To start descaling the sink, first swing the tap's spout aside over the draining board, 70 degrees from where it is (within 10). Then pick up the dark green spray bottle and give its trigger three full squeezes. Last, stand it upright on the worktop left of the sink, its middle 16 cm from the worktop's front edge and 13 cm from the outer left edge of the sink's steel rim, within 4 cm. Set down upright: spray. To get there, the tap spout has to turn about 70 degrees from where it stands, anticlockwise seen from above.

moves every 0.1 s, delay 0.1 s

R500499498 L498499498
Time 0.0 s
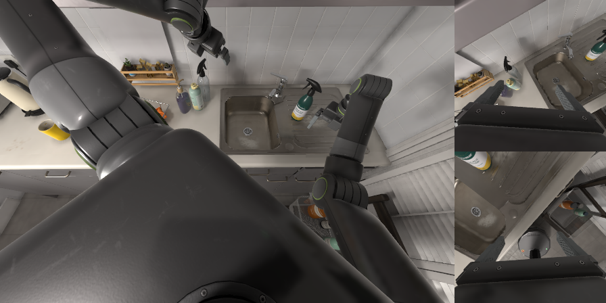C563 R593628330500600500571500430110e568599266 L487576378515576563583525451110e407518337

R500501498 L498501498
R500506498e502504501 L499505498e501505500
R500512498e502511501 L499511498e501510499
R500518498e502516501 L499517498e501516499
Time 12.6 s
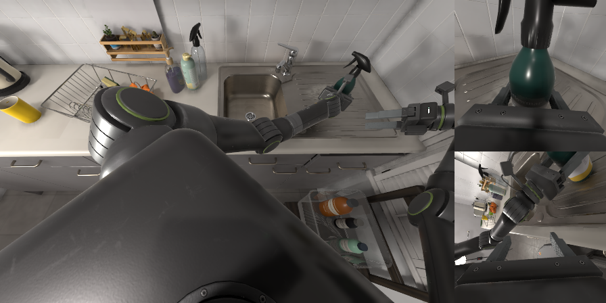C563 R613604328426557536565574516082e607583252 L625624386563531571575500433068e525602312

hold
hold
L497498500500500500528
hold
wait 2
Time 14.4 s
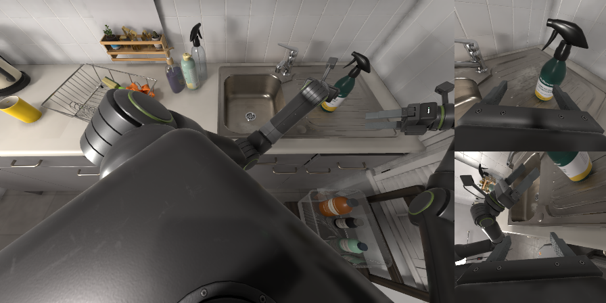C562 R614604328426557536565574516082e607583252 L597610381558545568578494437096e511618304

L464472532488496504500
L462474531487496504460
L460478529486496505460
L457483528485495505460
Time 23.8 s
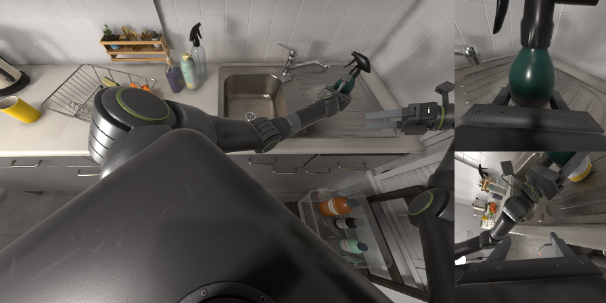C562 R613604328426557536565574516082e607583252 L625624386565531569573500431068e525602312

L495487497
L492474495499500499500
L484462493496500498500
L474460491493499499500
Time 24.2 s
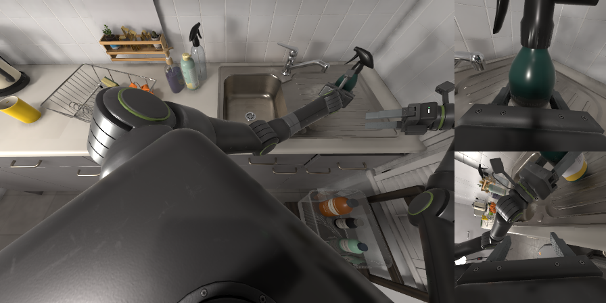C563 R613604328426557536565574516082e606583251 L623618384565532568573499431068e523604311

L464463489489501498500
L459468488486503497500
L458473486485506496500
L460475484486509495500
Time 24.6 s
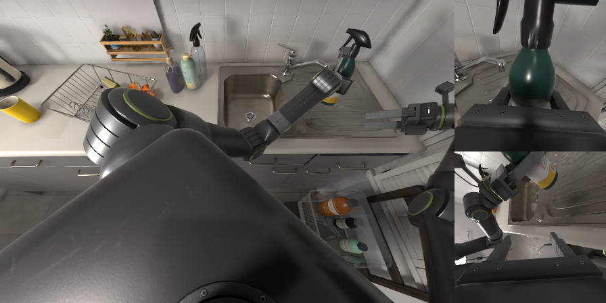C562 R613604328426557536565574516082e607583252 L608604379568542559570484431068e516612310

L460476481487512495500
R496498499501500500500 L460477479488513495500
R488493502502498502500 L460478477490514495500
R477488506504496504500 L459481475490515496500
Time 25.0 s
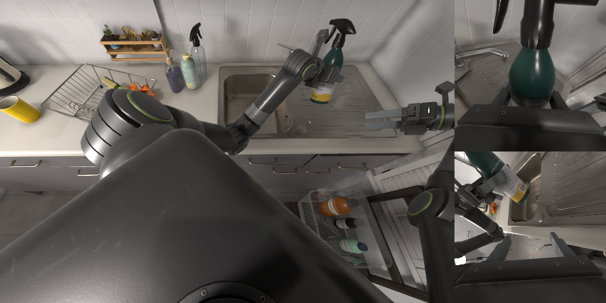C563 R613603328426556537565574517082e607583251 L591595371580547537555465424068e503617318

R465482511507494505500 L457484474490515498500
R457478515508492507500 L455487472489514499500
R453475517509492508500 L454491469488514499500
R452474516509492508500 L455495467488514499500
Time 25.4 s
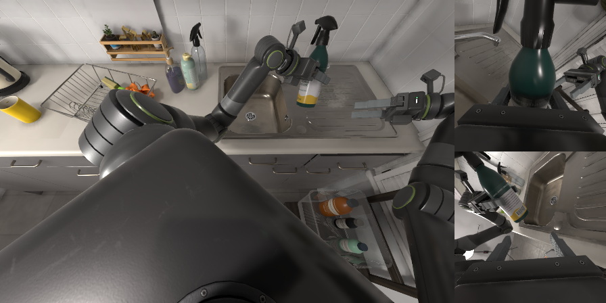C563 R598595334418546534555577531082e602585255 L573589358587548511536451420068e484617330

R453475515509491508500 L458499464487513498500
R454474515509491508500 L461501461487511497500
R455475515509491509500 L467502461487510495500
R455475515510492508500 L473502462489509493500
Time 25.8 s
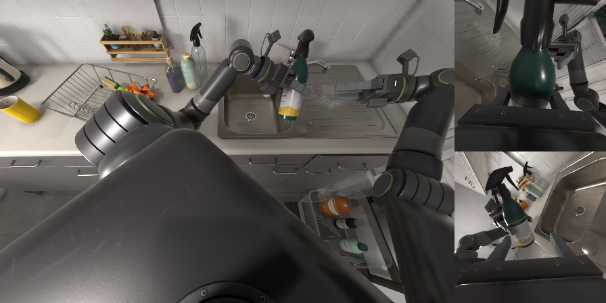C563 R577584342409531527541578548082e594584263 L555589342589544486519436425068e460616335

R457476514509492508500 L481501470491506493500
R461478512508493507500 L488500479494503495500
R471483509506494505500 L495499489
R481489505504496504500 L499498496499500499500
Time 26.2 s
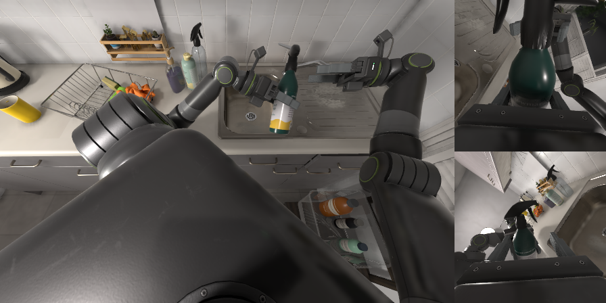C563 R560575349403517519525575562082e586579271 L548590331590534474508427432068e445618330

R490494501 L501498499
hold
hold
hold
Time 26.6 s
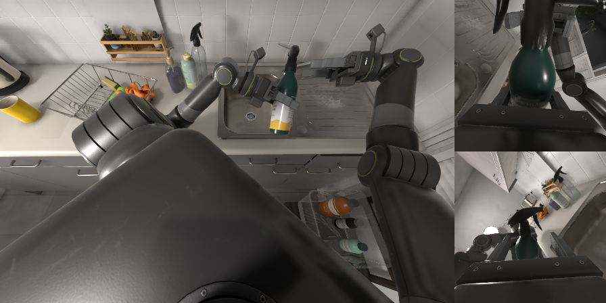C563 R556573351402514517522574564082e583575273 L548590331591533474507427432068e444618329

hold
hold
R500498496
R501498495 L502499498
L502499498
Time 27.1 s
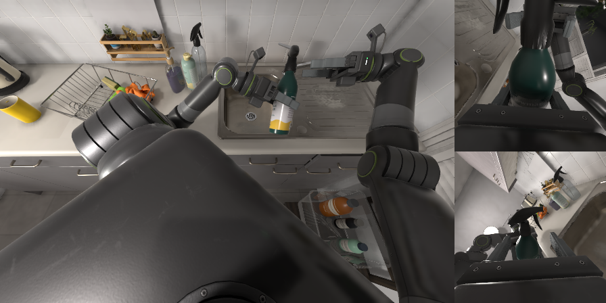C563 R556573351403514517522574564082e583576273 L548590331591533474507427432068e444618329

hold
hold
hold
R488500499
R477501501501499500500
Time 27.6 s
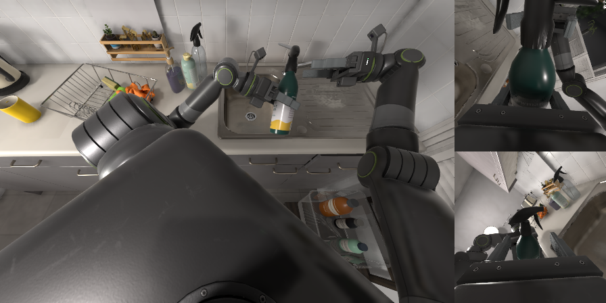C563 R556573350403514517522574564082e583576273 L548590331591533474507427432068e445619329

R470501502
R469502502 L499498498499501500500
R472502502500500501500
R479501501 L500498498500500500500
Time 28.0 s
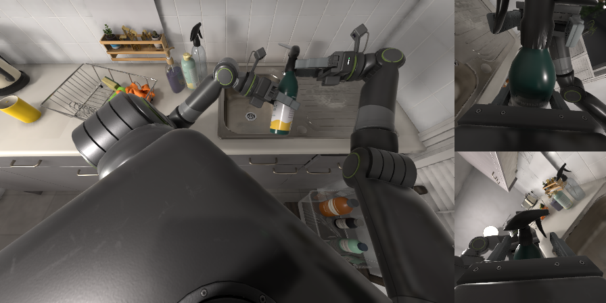C563 R545574352402514516521573564082e576580274 L548590331590533473507427432068e445619329

R489500499
hold
hold
R500499497500500500460
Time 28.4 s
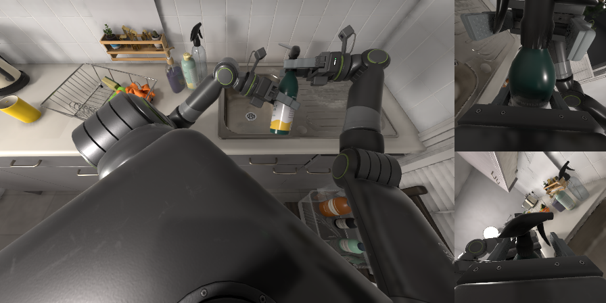C563 R539575353402513516521574564082e573581275 L549590331590533473507427432068e446619329

R499499497500500500460
R499499497500500500460
hold
R500499497501500500461
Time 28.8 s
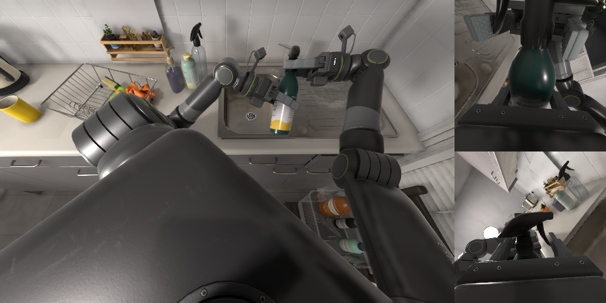C563 R539575354402514516521574564069e572581275 L548590331591533473507427432068e445619329

hold
hold
L500497497
hold
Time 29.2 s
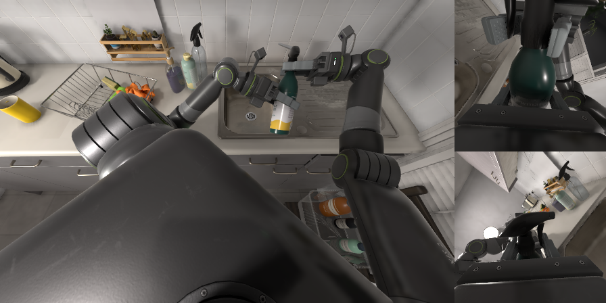C563 R539575353402513516521574564046e572582275 L548591331590534474508427433068e445619329

hold
R500499497501500500530
hold
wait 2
R499497496500499500500
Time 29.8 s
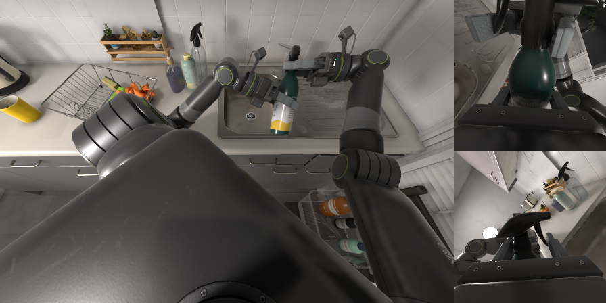C563 R539575353402513516521573565072e573582275 L549590331590533474507427432068e446619329

hold
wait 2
R500499497500500500460
hold
hold
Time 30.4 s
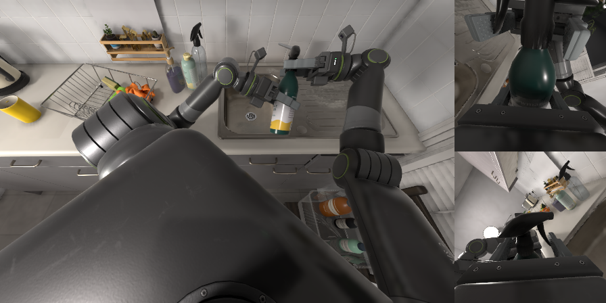C563 R539575353402514516521574564076e573581275 L549590331590533473507427432068e445619329

hold
hold
hold
R500500498501500500529
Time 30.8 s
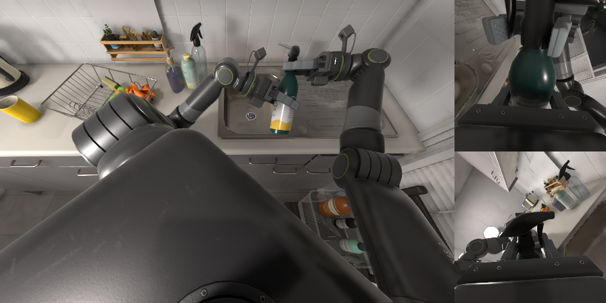C563 R539574353402514516521574564046e573581275 L549591331590534474507427432068e445619329

hold
hold
hold
hold
R499498496
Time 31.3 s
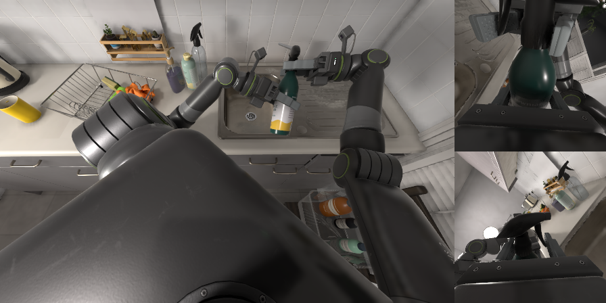C563 R539575354402514516521574564067e573581275 L548590331590533473507427432068e446619329

hold
hold
R499499497500500500461
hold
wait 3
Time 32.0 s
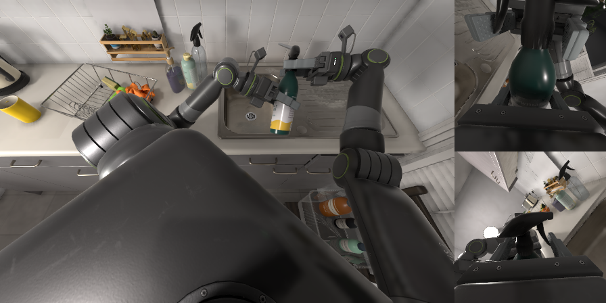C563 R539575353402514516521574564075e573581275 L549590331590533473507427432068e445619329

hold
hold
hold
hold
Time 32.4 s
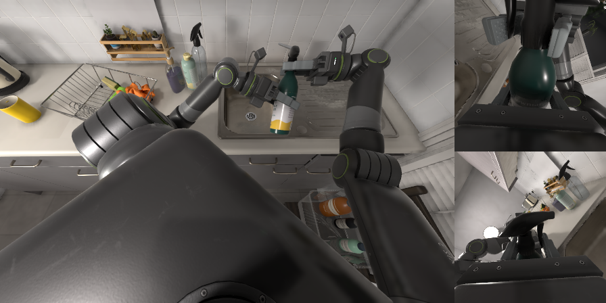C563 R539575353402514516521574564046e572581275 L549591331590534474508426433068e445619329

hold
R500499498501500500537
hold
hold
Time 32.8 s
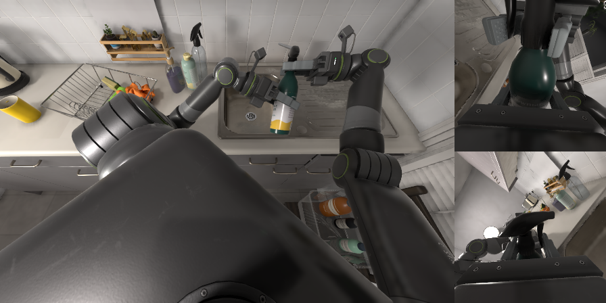C563 R539575353402514516521574564045e572581275 L549591331590534474508426433068e445619329

hold
R500499497
hold
hold
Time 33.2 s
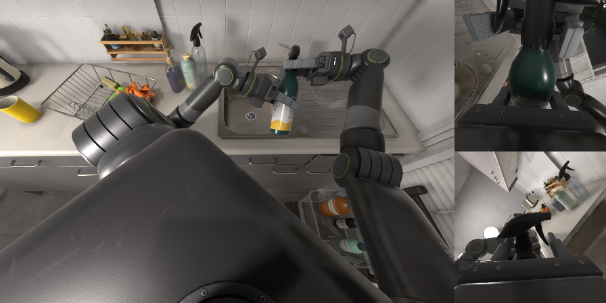C563 R539575354402514516521574565080e573581275 L549590331590533473507427432068e445619329

hold
R505498496
R514497495
R526496493
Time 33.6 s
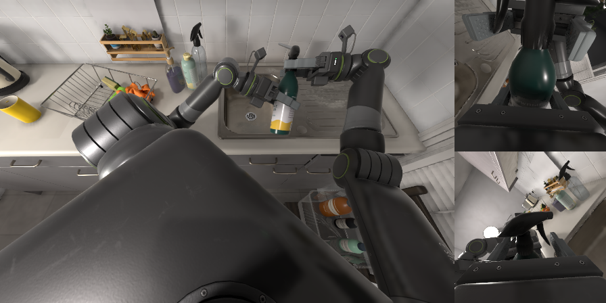C563 R540574353402513516521574565082e573581275 L549590331590533473507427432068e446619329

R536495490
R541495485 L499497500501500502500
R542498480 L495496504502499506500
R539501477 L490496508504498509500
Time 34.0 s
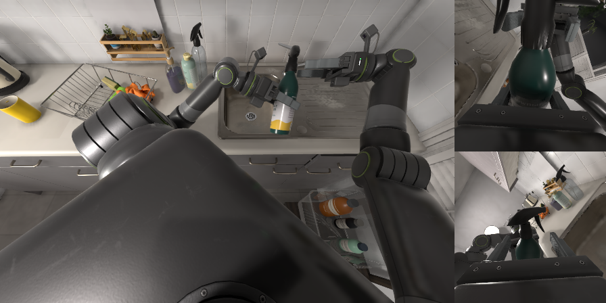C563 R555573350402513516521574564082e582577273 L548590331590534474508427432068e446618330

R535503475 L487496513506497512500
R527503478 L484495518507494514500
R519502483 L482494522507491514500
R511501489 L481495525508489513500
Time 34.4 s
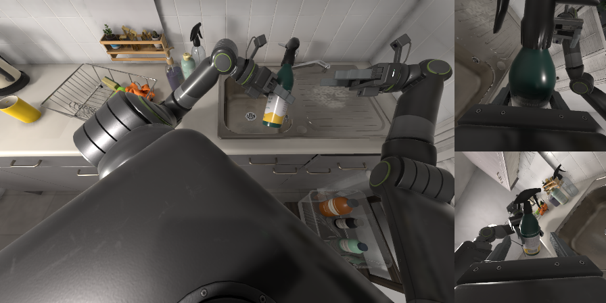C563 R570574341402513516521574565082e591579267 L543589338584552482524436427068e442608340

L480497527508488511500
L480497527508487509500
L479498528508486507500
L478500528509485506500
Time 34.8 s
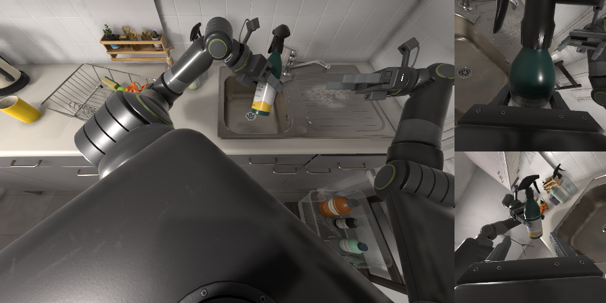C563 R573575339402513516521574565082e592579266 L535588350575566503547451427068e437597347

L477501528509485505500
L477502528510485504500
L475503528511485503500
L473505526511486503500
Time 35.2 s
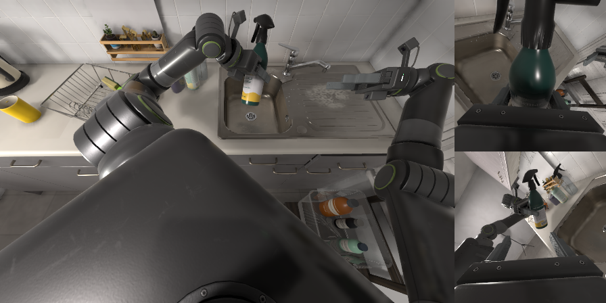C563 R573575339402513516521574565082e593579266 L525589363566569529566465434068e427590347

L472507525511486503500
L469510523512487502500
L467512520513488502500
L463515516514488502500
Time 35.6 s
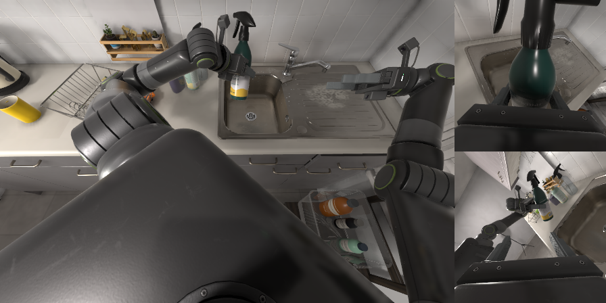C563 R573575339402513516521574565082e593579266 L513593375554564554581478445068e415585342

L460518511515489502500
L457520504514490503500
L454521497513490503500
L452520491512491502500
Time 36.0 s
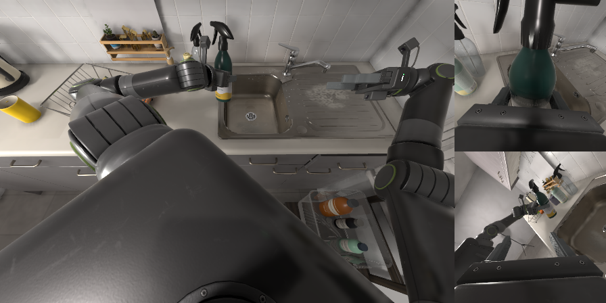C563 R574575339402513516521574565082e593579266 L496602381542552575589492456068e401583330

L452519485511491501500
L453516481509491500500
R500499497 L453512478508490499500
L457509478507491499500
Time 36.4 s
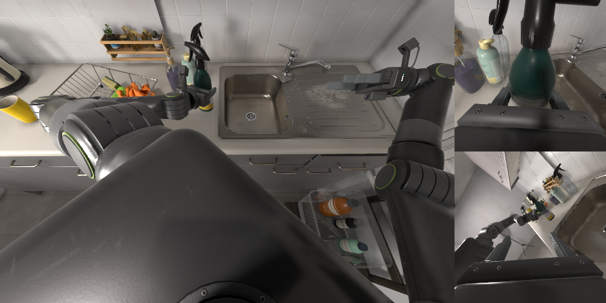C563 R574575339402513516521574565082e593579266 L475611376530540587595500468068e388580312

R500499497 L464509480505492499500
L475510486504494499500
L488513493
L496516497
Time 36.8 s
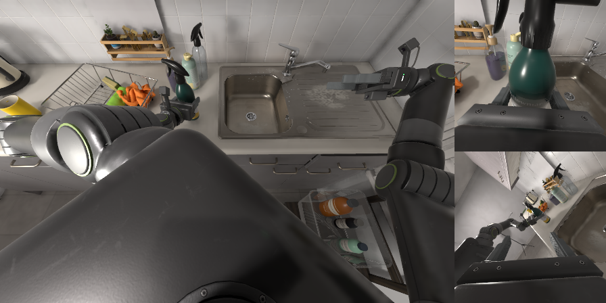C562 R574575339402513516521574565082e593579267 L459617368520532593598500479068e381580295

L500515498
L500510498
L500503498
L500500498
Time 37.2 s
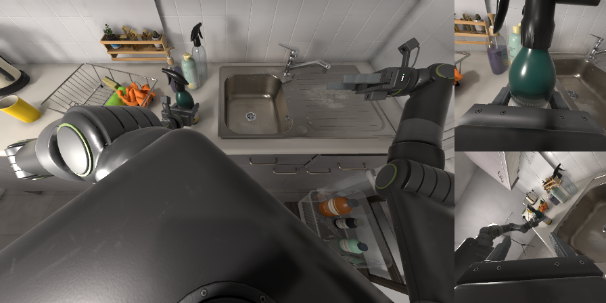C563 R574575339402513516521574565082e593579266 L458623368519531593598500479068e383589286

L500500498500499499500
hold
hold
hold
